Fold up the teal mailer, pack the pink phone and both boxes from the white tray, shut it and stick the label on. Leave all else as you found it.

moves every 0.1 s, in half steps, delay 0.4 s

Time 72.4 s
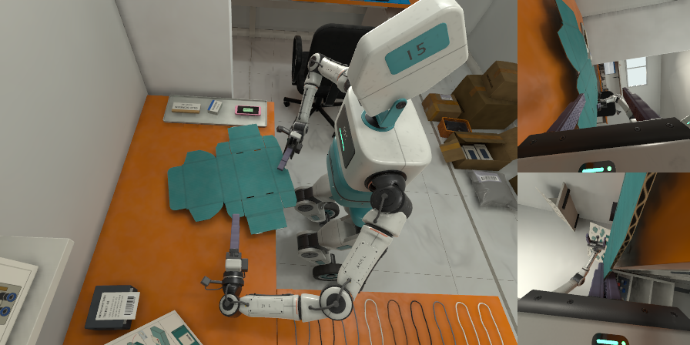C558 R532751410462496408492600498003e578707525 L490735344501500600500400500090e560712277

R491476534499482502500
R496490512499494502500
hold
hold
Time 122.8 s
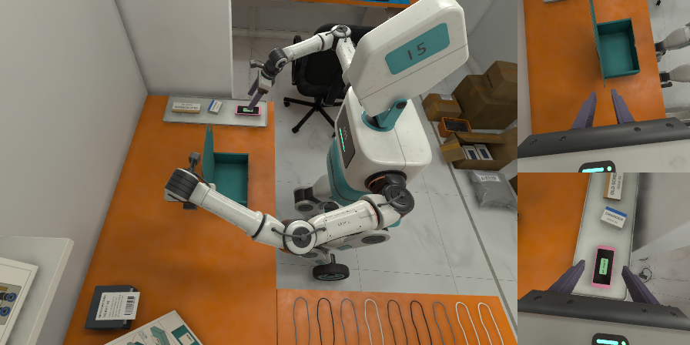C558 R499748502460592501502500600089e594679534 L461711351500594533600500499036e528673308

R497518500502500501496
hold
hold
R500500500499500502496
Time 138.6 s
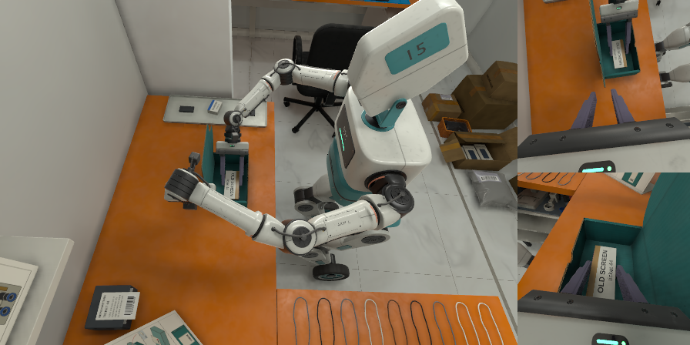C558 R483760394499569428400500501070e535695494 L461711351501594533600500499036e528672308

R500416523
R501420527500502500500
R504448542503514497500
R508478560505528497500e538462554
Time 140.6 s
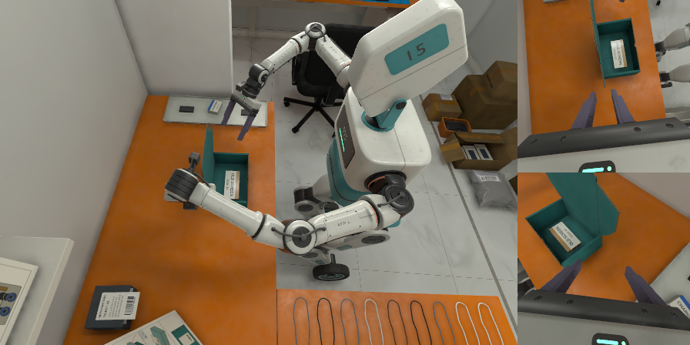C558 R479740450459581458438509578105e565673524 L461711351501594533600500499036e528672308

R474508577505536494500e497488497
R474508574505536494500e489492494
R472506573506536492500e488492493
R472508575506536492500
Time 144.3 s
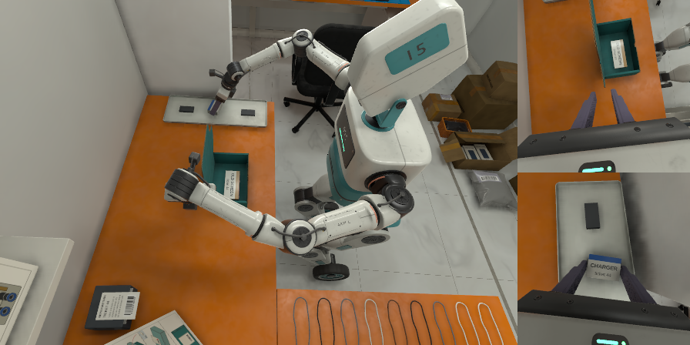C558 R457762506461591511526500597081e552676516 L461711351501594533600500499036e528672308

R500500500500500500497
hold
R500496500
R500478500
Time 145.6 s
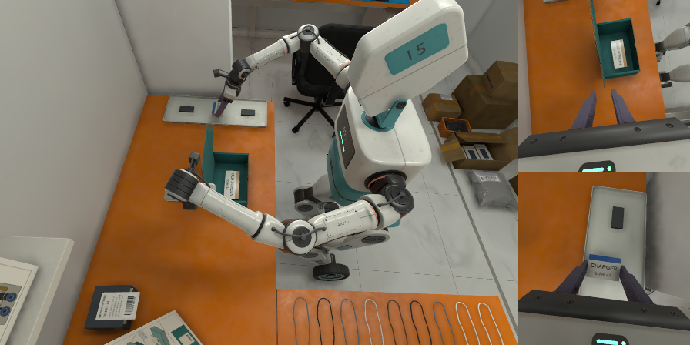C558 R463752492459591501503500600074e557673520 L461711351501594533600500499036e528672308

R538480418500462500500
R535480418498462499500
R534480417498462499500
R533480418498462499500
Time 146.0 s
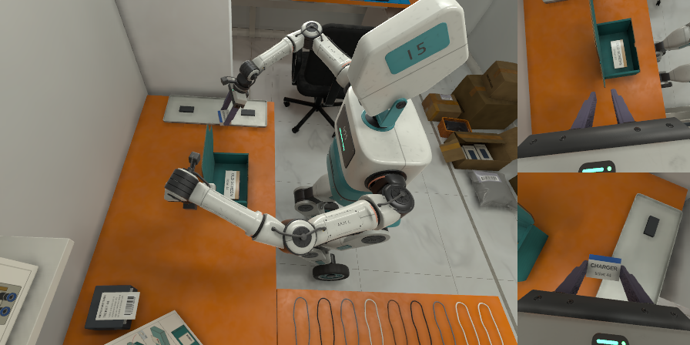C558 R472747474460591490474499597074e560670521 L461711351501594533600500499036e528672308

R530482419498462499500
R524488419500462500500
R517492419500462500500e466492472
R513494420500462500500e461490466
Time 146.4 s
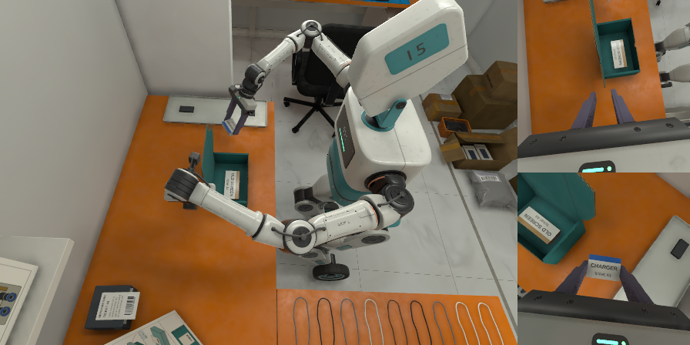C558 R480743456465591479448500585074e559669520 L461711351501594533600500499036e528672308

R510496421498462499500e459494462
R509498419498462499500
R506498420500462500500
R505498421500462500500
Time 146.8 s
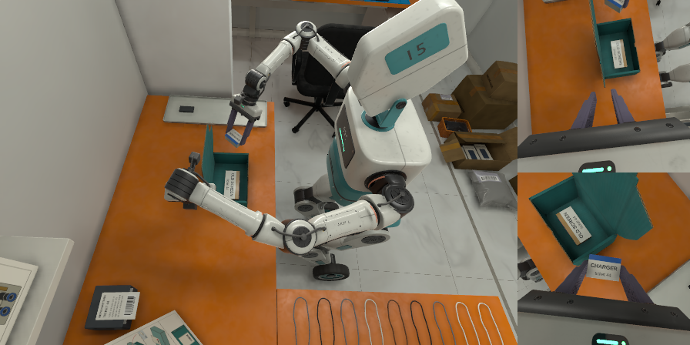C558 R485740438473591470425500566074e552667515 L461711351501594533600500499036e528672308

R505498421500462500500
R503498423499462502500
R503500423499462502500
R502500427498464499500
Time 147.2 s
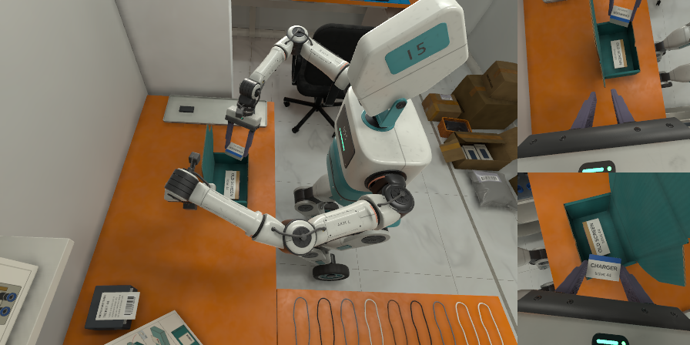C558 R486739420483592464409500542074e543667506 L461711351500594533600500499036e528672308

R502500456500478500500
R500500487
hold
hold
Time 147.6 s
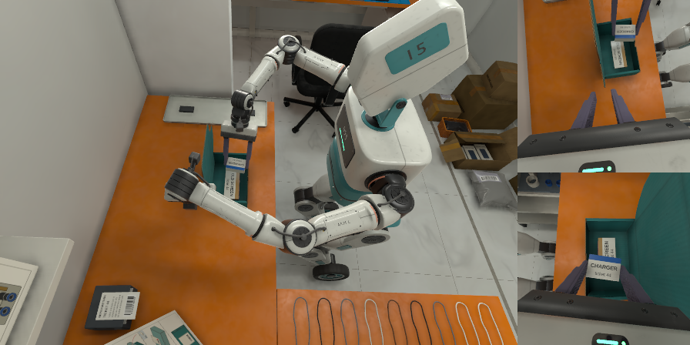C558 R487739403495592460401500513074e534669493 L461711351500594533600500499036e528672308

R500500500
hold
R488512496500496500500
R468532489500488500500
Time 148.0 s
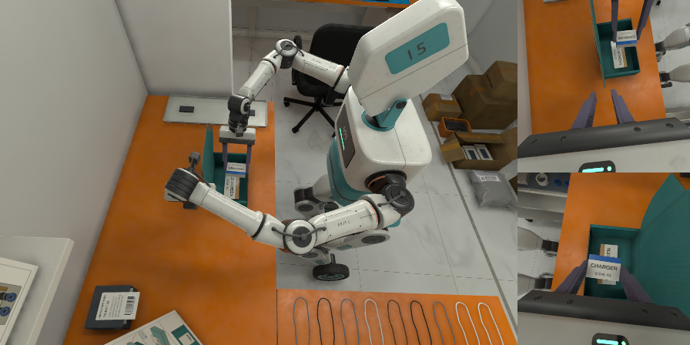C558 R487739399497592460400500507074e531670488 L461711351501594533600500499036e528672308

R465556482498488499500
R481574482
R494570488e492530481
R499550494500500503500
R500528497500500503512
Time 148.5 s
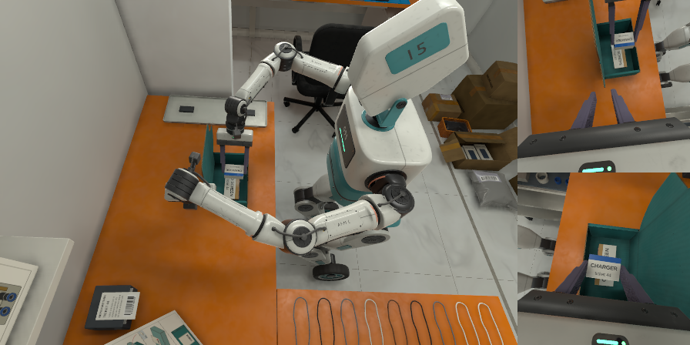C558 R484743398499592460400500503074e530673485 L461711351500594533600500499036e528672308

hold
hold
hold
hold
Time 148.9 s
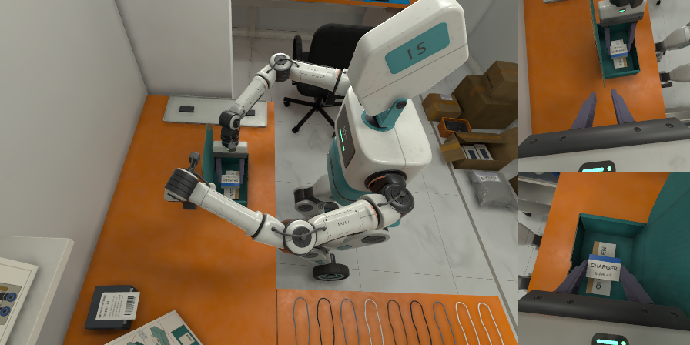C558 R482756395500591459400500500074e527680480 L461711351500594533600500499036e528672308

hold
R499484507
R500454516
R501432521
R500426523
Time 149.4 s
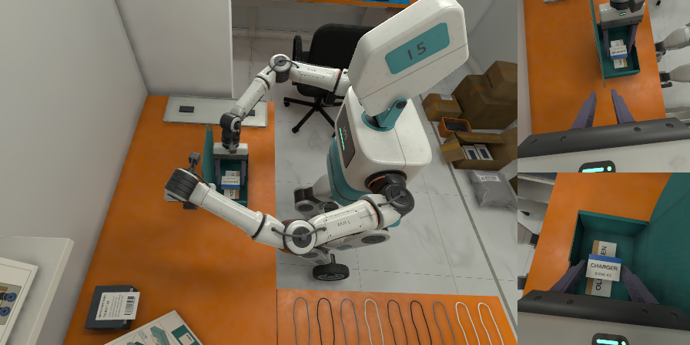C558 R482758395500591459400500500086e527681480 L461711351501594533600500499036e528672308

R504430534501500498500
R506432553503500500500
R509434569503500500500
R513434573504500498500
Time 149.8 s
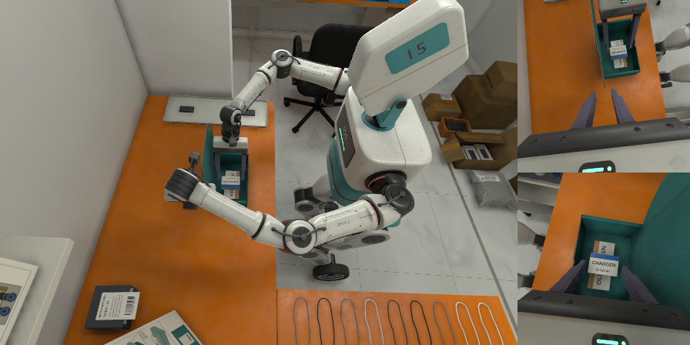C558 R482749398499591459400499501086e529676483 L461711351501594533600500499036e528672308

R513436573
R503436572503500500500e529470537
R489436574506500499500e525466523
R479438573
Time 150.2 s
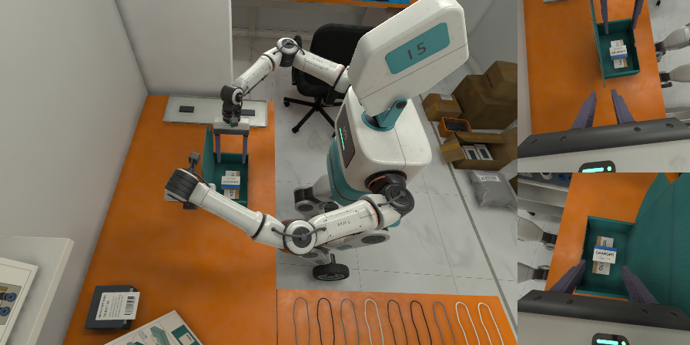C558 R483734409499592460400499501086e533669492 L461711351501594533600500499036e528672308

R463450568504500498500
R439466559506500499500
R423482551
R415494547503498500500
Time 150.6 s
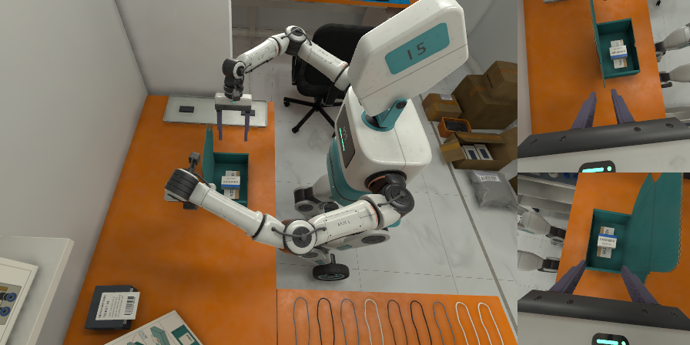C558 R483719425499593463400499501086e540663500 L461711351501594533600500499036e528672308

R433500536
R467502515
R492502504503502503500
hold
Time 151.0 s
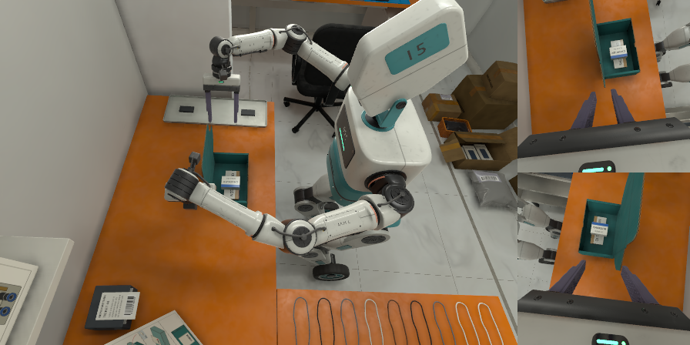C558 R471711439500594465400500501086e537661496 L461711351500594533600500499036e528672308

hold
R497530487500500500460 L501530511500500500494
R496560479500500500460 L505560522500498500486
R498570477500500500460 L505570522
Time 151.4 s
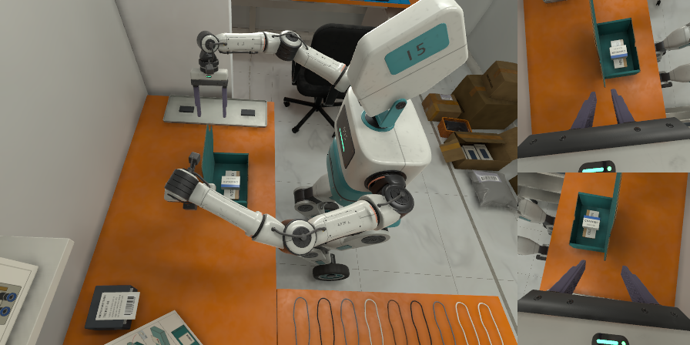C558 R463711443500594466400500500086e533661488 L461711351500594533600500499036e528672308

R499562479500500500460 L505562519
R501556480500500500461 L503556518
R499548482 L502548517
R500528490 L501528511
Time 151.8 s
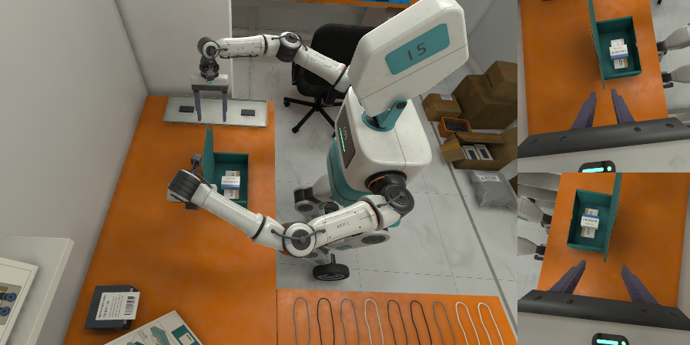C558 R462717441500594467400500501083e532664488 L461717354500594533600500500036e528676306

hold
L500500500
R498498499500500500478 L498500499500500500478
R498500499
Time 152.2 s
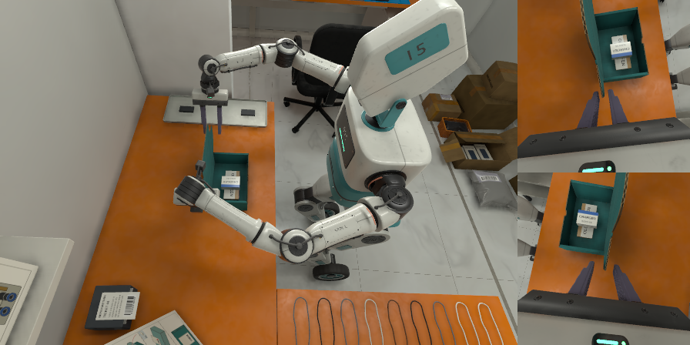C558 R462730437500594467400500501043e531670488 L462730357500594533600500500022e529683305

R500500500
hold
hold
hold
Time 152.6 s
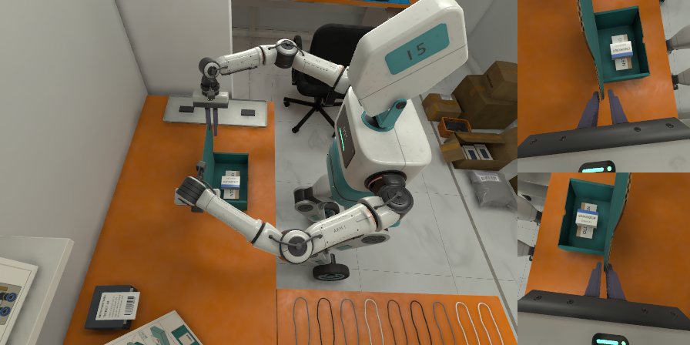C558 R462731436500594467400500501003e531670488 L462731358500594533600500500022e529684306

R503500500500502500500 L502500501500498500500
R508500499500516500500 L509500502502484501500
R514500499500530500500 L514500501502470501500
R518500497500536500500e524480537 L517500504500464500500
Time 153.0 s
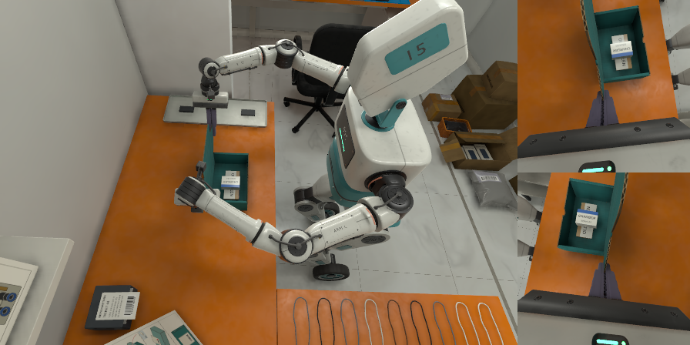C558 R462731436500594467400500501002e531670488 L462731358500594533600500500002e529684306

R518500497500538500500e522480533 L517500504500462500500
R518500494500538500500 L518500507500462500500
R516500493500538500500 L518500507500462500500
R515500491500538500500 L517500508501462498500
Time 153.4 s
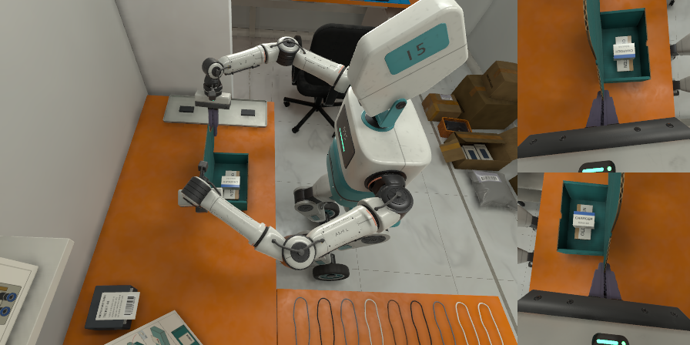C558 R464731436495594467401499512002e534669493 L463731358495594533599501512002e531685301

R516500490500538500500 L515500510501462498500
R514500489500538500500 L514500511500462500500
R514500489500538500500 L514500511500462500500
R513500487500536500500 L513500513500462500500
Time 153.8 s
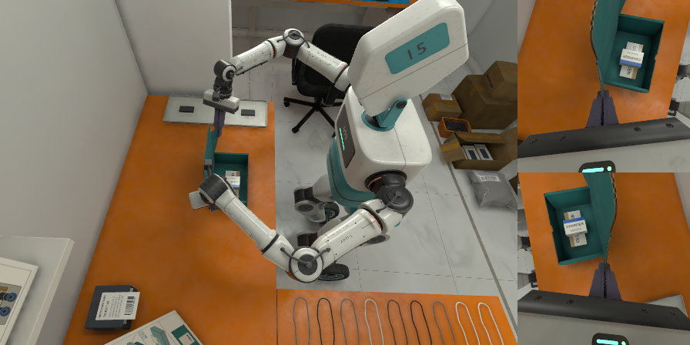C558 R467731435485594470409499540002e538666500 L467731359485594530592501540002e535686294

R511500486500536500500 L513500513500462500500
R511500486500538500500 L513500513502464501500
R511500486499538502500e499476486 L511500514502464501500
R510500485499536502500 L510500516502462501500
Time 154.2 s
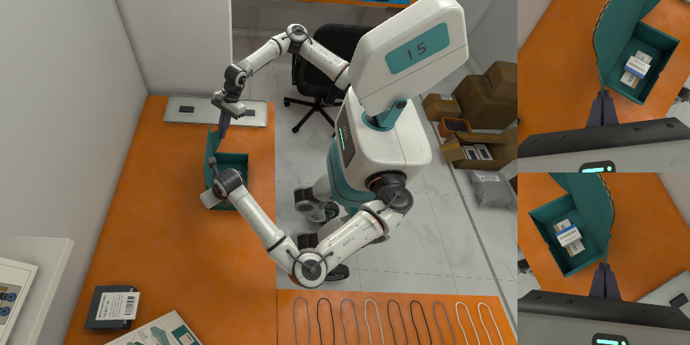C558 R470731434477594474422499563002e541663502 L470731361478594526578502562002e537687291

R508502483499536502500 L510500516502462501500
R508502483499538502500 L509502515500464503500
R508502483499538502500 L507502516502464504500
R505502484499538502500 L506502518503462503500
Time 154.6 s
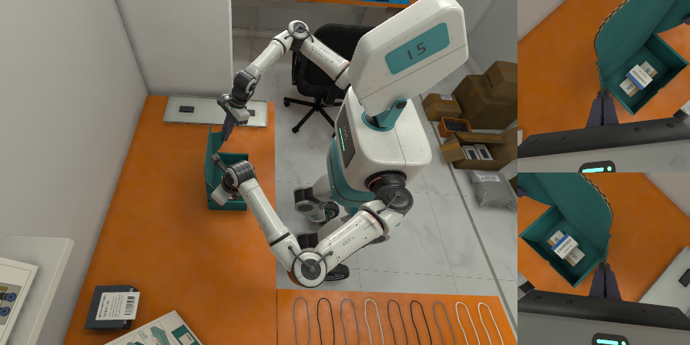C558 R473731431469593482446498584002e541658501 L473731364469593518554502584002e536687292

R505502484497536503500 L506502518502464504500
R505504484497534507500 L505504517502466507500
R507506485498532512500 L507506516503468513500
R510510488498528519500 L511510512504472521500
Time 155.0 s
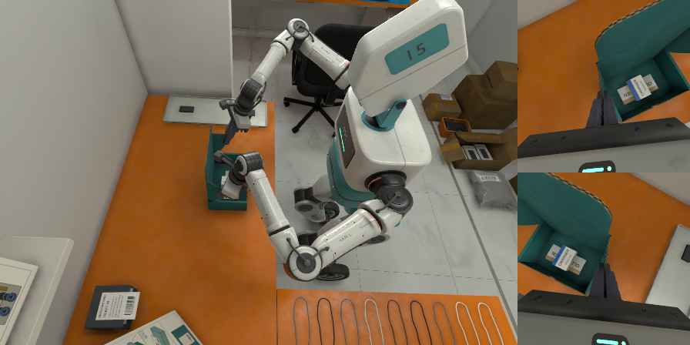C558 R475732427463592491472499596002e539655496 L475732367463592509528502596002e534687296

R515516491497522526500e495488481 L514514509504480527500
R515520497498512532500 L515520504502490532500
R516522500501504534500 L514522501499496536500
R514524501502500535500 L514524499499500536500
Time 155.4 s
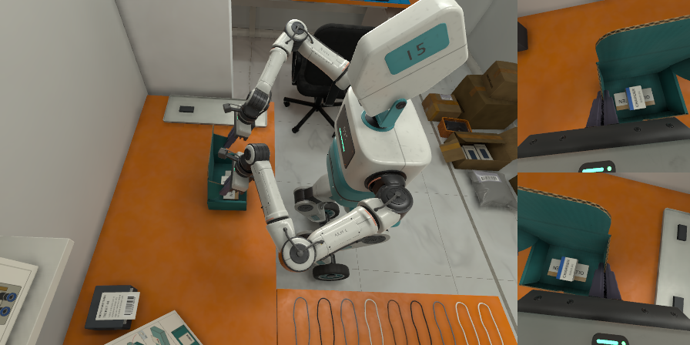C558 R477732424456590500499500600002e537652490 L476733371456590500501500600002e531688301

R512524502502498535500 L513524497498502534500
R507520501502498530500 L510520498497502529500
R504516501502498523500 L504516498497502523500
R504514501502498520500 L505514504498504522500e495486503
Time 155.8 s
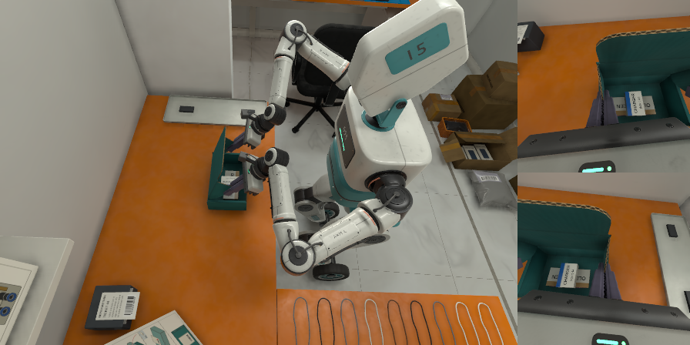C558 R480736422436577503508503600002e536652487 L480736372436577497492497600002e532693300

R506512499500500516500 L504512501499502517500e480442512
R501506498501500508500 L501506498e484450510
L500502497499500502500
hold
